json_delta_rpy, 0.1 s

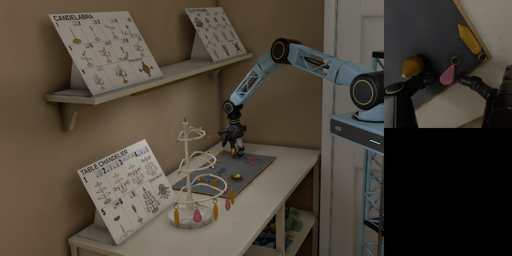R 270 -822 16, -7 -5 -100, -3 -100 6, 43, tips 0 -34 158, 30 125 157, 0 32 160, -30 125 157. Base. Camera 1190 1319 788, -29 -92 -26, -95 31 -5

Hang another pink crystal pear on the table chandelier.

{"arm": {"position": {"x": -0.1, "y": -0.1, "z": -0.7}}}
